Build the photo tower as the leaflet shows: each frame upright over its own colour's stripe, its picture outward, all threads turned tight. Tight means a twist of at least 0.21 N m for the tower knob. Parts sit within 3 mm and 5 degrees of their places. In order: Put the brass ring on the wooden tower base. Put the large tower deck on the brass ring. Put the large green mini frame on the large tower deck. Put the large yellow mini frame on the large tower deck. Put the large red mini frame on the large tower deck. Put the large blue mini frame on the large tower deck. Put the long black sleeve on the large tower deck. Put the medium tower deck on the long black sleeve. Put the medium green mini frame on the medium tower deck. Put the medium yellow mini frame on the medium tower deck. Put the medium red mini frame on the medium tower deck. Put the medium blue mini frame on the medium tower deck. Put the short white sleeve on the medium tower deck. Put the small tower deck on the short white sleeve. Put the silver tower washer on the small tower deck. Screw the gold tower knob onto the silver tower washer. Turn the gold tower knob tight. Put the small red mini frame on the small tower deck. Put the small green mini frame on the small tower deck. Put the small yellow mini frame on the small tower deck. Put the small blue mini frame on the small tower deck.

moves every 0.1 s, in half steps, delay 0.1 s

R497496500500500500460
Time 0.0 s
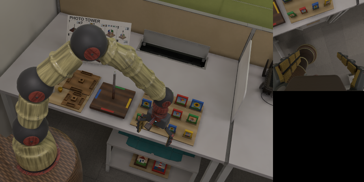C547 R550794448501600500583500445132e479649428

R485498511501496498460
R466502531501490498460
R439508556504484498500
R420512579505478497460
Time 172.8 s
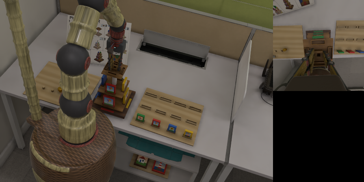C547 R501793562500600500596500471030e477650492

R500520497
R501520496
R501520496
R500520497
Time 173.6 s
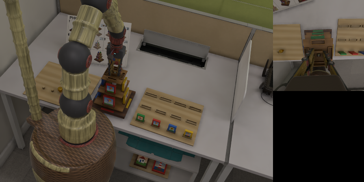C547 R501803561500600499596500472030e479654497

hold
hold
R498498499502500501511
hold
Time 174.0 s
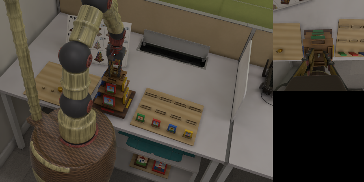C547 R501804561500600499596499473030e479654498

hold
hold
hold
hold
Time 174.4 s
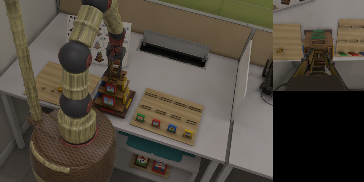C547 R500804561500600499596500473039e479654497

hold
hold
hold
hold
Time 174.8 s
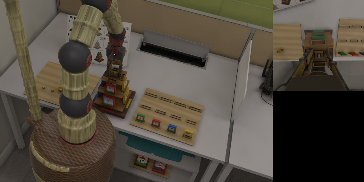C547 R501804561500600500596500473041e479654497

R500476497500500500504
R498450496
R487420500
R466412497
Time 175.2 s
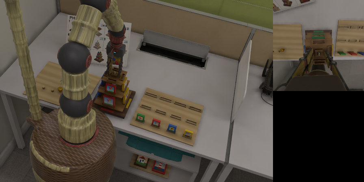C547 R500796561500600500596500473042e477650492

R426440498
R391482499
R371524501
R371542504500502500500
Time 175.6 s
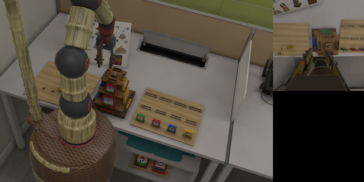C547 R480790562501600500596499473045e469647488

R375554499
R376558498
R378558496
R378558499
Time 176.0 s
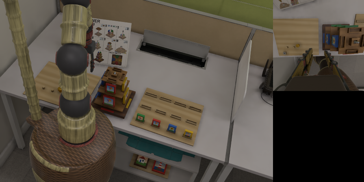C547 R455802563502600499596498472045e459652496

R377558501
R375560499500502503500
R376560498
R378560499502502504500
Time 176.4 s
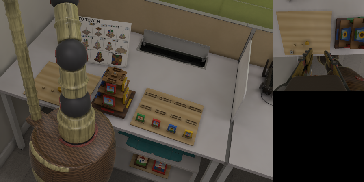C547 R431814564502600499596498471045e446660504

R378560499
R378560499
R378558499
R378558499
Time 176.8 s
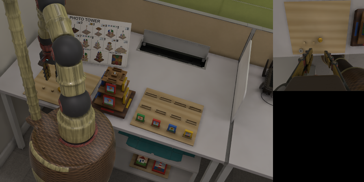C547 R406826564501600499596499471045e431670511

R385556500502502501500
R398554500
R422552500
R446552496
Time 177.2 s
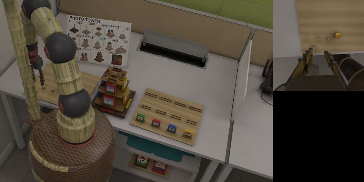C547 R385838565502600499595498470045e417682515

R471548497
R487538497
R497522497
hold
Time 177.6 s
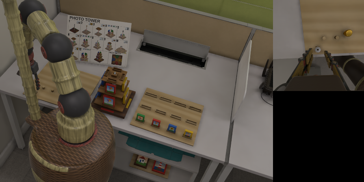C547 R381846565501600499595499470045e413688518

hold
hold
hold
hold
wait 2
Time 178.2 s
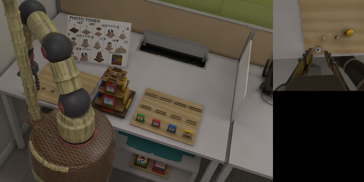C547 R381846565501600500595499470045e414688518

R500512500500500503500
R499528502
R500536500
R499530502
R500524497
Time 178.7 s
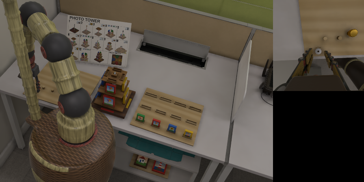C547 R381852565500600499595500470045e412694520

R501516496
R500508497
hold
hold
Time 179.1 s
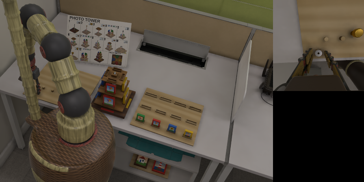C547 R381856565499600500595500470045e412696521

R501494498502500501470
hold
hold
hold
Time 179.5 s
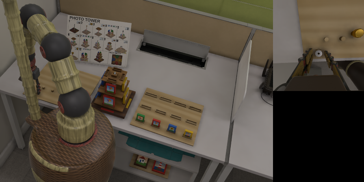C547 R381856565499600500595501470045e412695521

R500498497
hold
hold
hold
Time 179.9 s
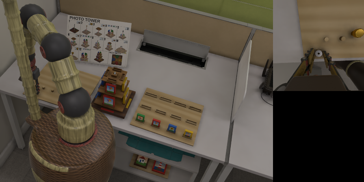C547 R381856565499600500595501470026e412696521

hold
hold
hold
hold
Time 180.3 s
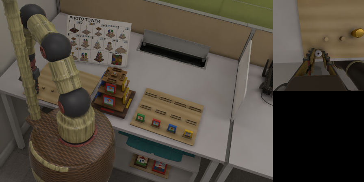C547 R381856565499600500595501470025e412696521

R501474498
R505450497500498500500
R524422497500490500500
R549414494498482499500
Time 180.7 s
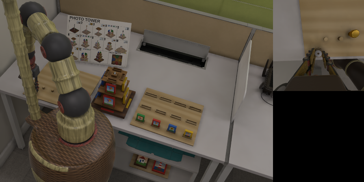C547 R383848565499600500596501473025e415689518

R582414496498468499500
R607426494498458499500
R620434494498454499500
R622434495498452499500
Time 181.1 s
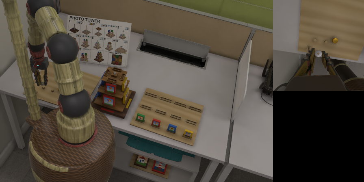C547 R402832565498600500600502498025e429674514

R620434494500452497500
R620434494500452497500
R620434494500452497500
R620432494498452499500
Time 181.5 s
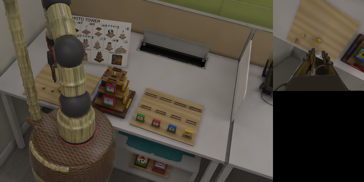C547 R426820564498600500595502531025e445663507

R620434494500452497500
R620434494500452497500
R620436494498452496500
R622436495498450496500
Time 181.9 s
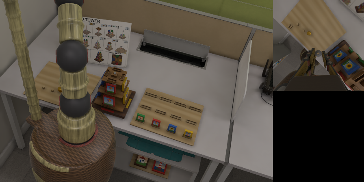C547 R450807563499600500579501561025e458654499

R624440495500450497500
R626446494498450499500
R620454494498452499500
R610462496500456497500
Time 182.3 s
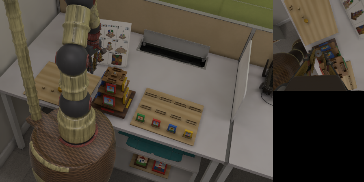C547 R475796562499600499554501584025e468649492

R595472496500462497500
R579476496500468497500
R559484498500476497500
R544488498500482497500
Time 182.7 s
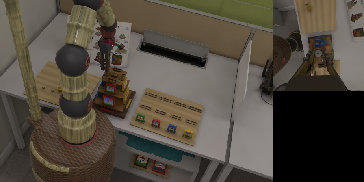C547 R492792562500600499533501594025e474648490

R524492497
hold
hold
hold
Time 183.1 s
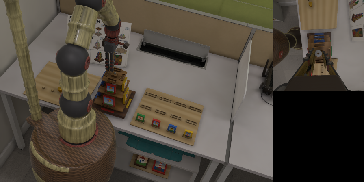C547 R495791562501600499530501595025e474648490

hold
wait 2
R515504497
R529510496
R534514494500500503500
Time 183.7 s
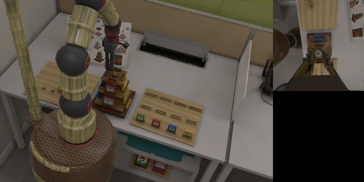C547 R496792562501600499530501596025e476649491

R527510496
R514508496
R505508497
R500510494
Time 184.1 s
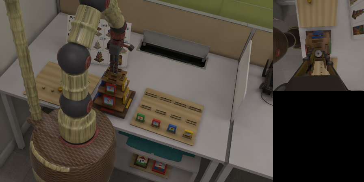C547 R501795561499600499530501596025e478650493

R500510497
R500510497
R501512498
R500514497
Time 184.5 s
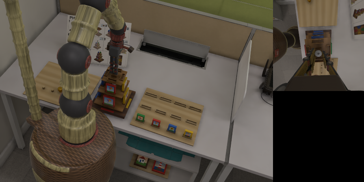C547 R501797561500600499530501596025e478651494

R500520497
R501512498
hold
hold
